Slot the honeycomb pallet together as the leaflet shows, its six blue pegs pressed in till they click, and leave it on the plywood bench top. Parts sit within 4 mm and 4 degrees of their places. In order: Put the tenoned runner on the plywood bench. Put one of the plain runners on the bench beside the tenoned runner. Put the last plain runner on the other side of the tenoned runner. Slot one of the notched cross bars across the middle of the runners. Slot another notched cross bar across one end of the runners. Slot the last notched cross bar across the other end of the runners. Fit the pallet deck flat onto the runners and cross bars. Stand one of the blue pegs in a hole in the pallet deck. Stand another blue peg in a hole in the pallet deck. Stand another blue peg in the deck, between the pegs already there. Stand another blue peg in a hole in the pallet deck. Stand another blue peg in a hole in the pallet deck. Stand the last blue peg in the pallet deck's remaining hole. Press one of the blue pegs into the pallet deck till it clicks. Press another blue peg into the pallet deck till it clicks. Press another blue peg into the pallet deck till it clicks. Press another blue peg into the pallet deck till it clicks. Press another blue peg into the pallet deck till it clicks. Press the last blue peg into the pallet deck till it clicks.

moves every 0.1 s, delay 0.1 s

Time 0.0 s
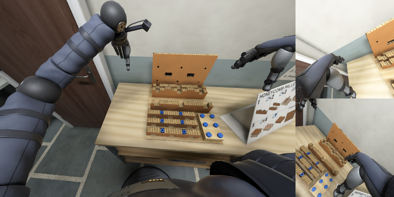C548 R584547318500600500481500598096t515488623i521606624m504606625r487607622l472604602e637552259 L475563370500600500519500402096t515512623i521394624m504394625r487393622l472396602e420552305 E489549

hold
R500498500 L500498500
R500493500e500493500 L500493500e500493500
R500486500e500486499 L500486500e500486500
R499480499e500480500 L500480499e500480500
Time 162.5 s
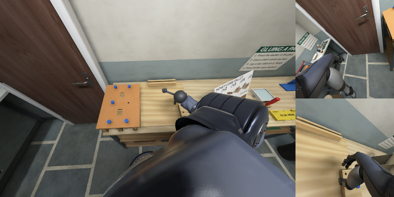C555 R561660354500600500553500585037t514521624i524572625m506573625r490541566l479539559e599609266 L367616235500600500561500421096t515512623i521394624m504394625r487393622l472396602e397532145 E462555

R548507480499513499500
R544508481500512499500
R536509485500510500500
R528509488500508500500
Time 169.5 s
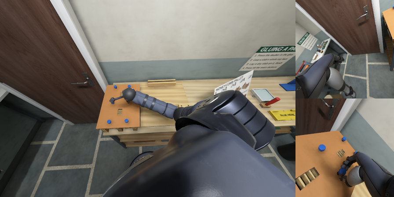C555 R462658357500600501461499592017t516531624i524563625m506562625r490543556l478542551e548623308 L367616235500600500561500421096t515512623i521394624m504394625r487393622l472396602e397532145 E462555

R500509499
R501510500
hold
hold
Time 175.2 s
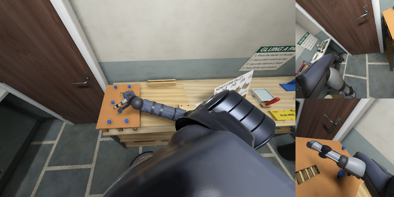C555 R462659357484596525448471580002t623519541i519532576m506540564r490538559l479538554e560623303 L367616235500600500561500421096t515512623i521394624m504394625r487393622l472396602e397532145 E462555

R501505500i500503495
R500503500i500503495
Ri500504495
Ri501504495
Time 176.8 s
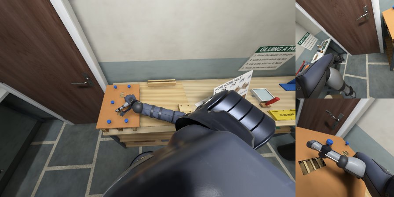C555 R461671357484595526448469580007t623519541i521541564m506541564r490538559l479538554e558625300 L367616235500600500561500421096t515512623i521394624m504394625r487393622l472396602e396532146 E462555

hold
R501512498
Rm501499501
R501510498m501500501
R501501499m502501500
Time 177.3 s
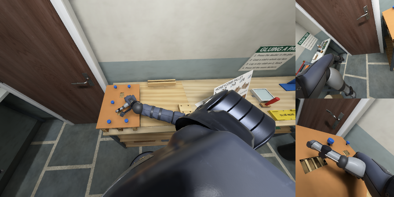C555 R461671357484595526448469580007t623519541i521541564m505539564r490538559l479538554e559625301 L367616235500600500561500421096t515512623i521394624m504394625r487393622l472396602e396532146 E462555

R500489501m501501500
R499478510m500502499
R499473520m499501499
R499482534m499500500
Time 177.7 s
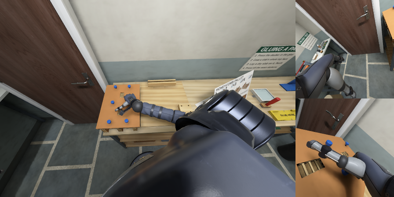C555 R462664360484596525448471580007t623519541i521541564m506541564r490538559l479538554e559623304 L367616235500600500561500421096t515512623i521394624m504394625r487393622l472396602e397532145 E462555

R498494547
R497499553e488486530
R497500552e487485529
R498500547
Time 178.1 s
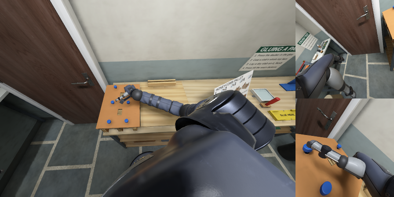C555 R460662382484596525448471580007t623519541i521541564m505541564r490538559l479538554e554617316 L367616235500600500561500421096t515512623i521394624m504394625r487393622l472396602e397532145 E462555

R499500541
R499505529
R499512517
R499516507
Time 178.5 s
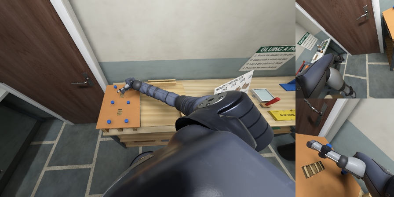C555 R460663396484596524448471580007t623519541i521541564m505541564r490538559l479538554e548614323 L367616235500600500561500421096t515512623i521394624m504394625r487393622l472396602e397532145 E462555

R500515502
R501515499
R502517497m500499500
R502520496m500498501
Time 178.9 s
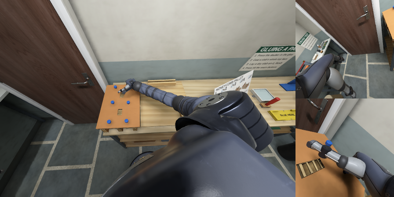C555 R459668398484595526448470580008t623519541i521541564m505541563r490538559l479538554e546615322 L367616235500600500561500421096t515512623i521394624m504394625r487393622l472396602e397532145 E462555

R501522496m500497502
hold
hold
R502512498m500500502
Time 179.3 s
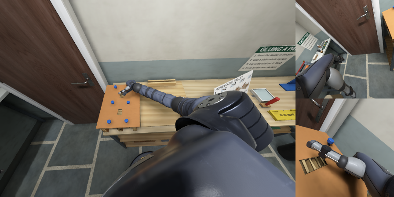C555 R459671398483595526448469580006t623519541i521541564m505539563r490538559l479538554e545616321 L367616235500600500561500421096t515512623i521394624m504394625r487393622l472396602e397532146 E462555

Rm500501502
R502510498m500502502
R501500499m500502502
R499489500
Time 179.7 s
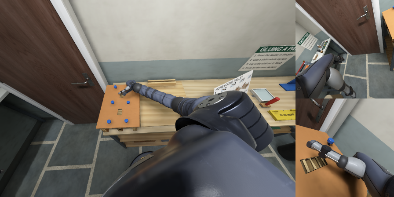C555 R460671397484595526448470580007t623519541i521541564m505541564r490538559l479538554e545616321 L367616235500600500561500421096t515512623i521394624m504394625r487393622l472396602e397532146 E462555

R490477502500499500500
R480472501500497500500m500499499
R465481498500494500500
R453494496500492500500e465489512
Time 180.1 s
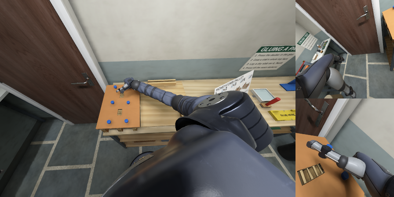C555 R453662397483596525445470578007t623519541i521541564m505541565r490538559l479538554e541613324 L367616235500600500561500421096t515512623i521394624m504394625r487393622l472396602e397532145 E462555

R450500497500492500500
R456501499500492500500
R468506498500494500500
R481511498500497500500
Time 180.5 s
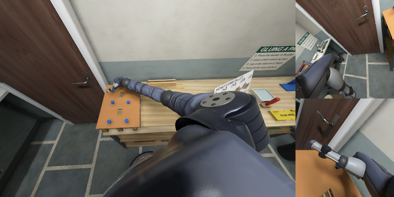C555 R434662396481596522436471571007t623519541i521541564m505540564r490538559l479538554e525608327 L367616235500600500561500421096t515512623i521394624m504394625r487393622l472396602e397532145 E462555

R492514498
R498515499500499501500
R501517499
R502517500
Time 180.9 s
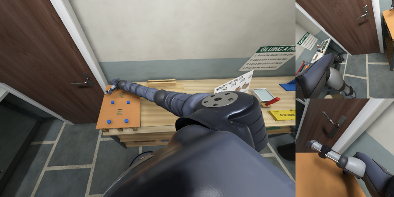C555 R429667396479595522435470569007t623519541i521541564m505541563r490538559l479538554e520607326 L367616235500600500561500421096t515512623i521394624m504394625r487393622l472396602e397532145 E462555

R503521498m500499501
R503523497m500498502
Ri500501500m500497503
Rm500496504
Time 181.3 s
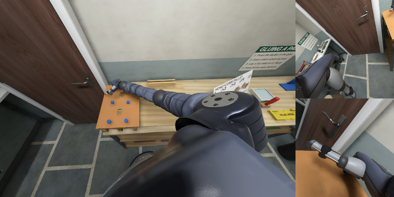C555 R429670396479595523435469569007t623519541i521542564m506540564r490538559l479538554e517607327 L367616236500600500561500421096t515512623i521394624m504394625r487393622l472396602e396532146 E462555

hold
R503512498
R503510498m499501503
R502501499m499503502
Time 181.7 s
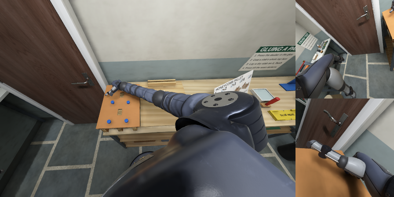C555 R429670396479595523435469569006t623519541i521542564m506538564r490538559l479538554e518607326 L367616235500600500561500421096t515512623i521394624m504394625r487393622l472396602e396532146 E462555

R501490499m500504501
R500478493m500504499
R501472483500498500500m501501498
R503481467500495500500m500498499
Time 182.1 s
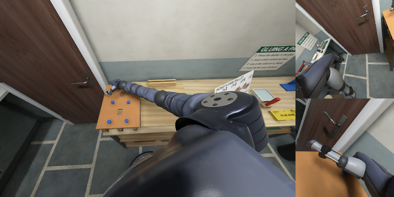C555 R430664392480596522434471569009t623519541i521542564m505543565r490538559l479538554e526609325 L367616235500600500561500421096t515512623i521394624m504394625r487393622l472396602e397532144 E462555

R503493453500494500500
R502500448500494500500e524515486
R501501449500494500500
R502501453499494500500
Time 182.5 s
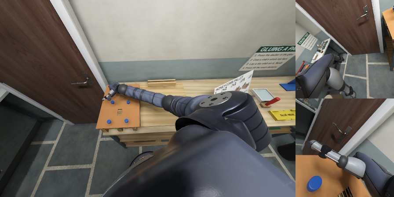C555 R430661373478595520428470563008t623519541i521542564m505540564r490538559l479538554e535616320 L367616235500600500561500421096t515512623i521394624m504394625r487393622l472396602e397532145 E462555

R502502458499494500500
R501507470500496500500
R501513481500497500500
R500516491
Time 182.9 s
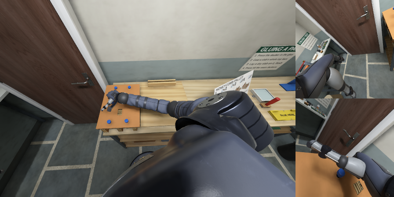C555 R431663357477595519424470558008t623519541i521542564m505540564r490538559l479538554e539620315 L367616235500600500561500421096t515512623i521394624m504394625r487393622l472396602e397532145 E462555

R500516498
R501516500
R502517499
R503520498m501499502
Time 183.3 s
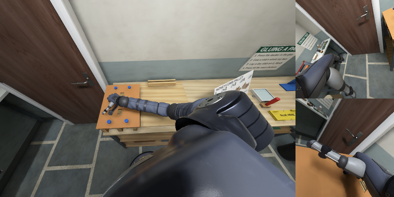C555 R431668356476595519424469557008t623519541i521542564m505541563r490538559l479538554e539621313 L367616235500600500561500421096t515512623i521394624m504394625r487393622l472396602e397532145 E462555

R503522497i500499500m501498503
R503522497m501497504
Ri499498500m501496505
Ri500499500m500497504
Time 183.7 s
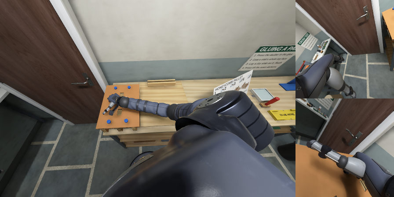C555 R431671356476595519424469557007t623519541i521542564m506540564r490538559l479538554e538621313 L367616235500600500561500421096t515512623i521394624m504394625r487393622l472396602e396532146 E462555

R502512499i500501500m499498503
Ri500501500m498501503
Rm498502502
Rm498504501
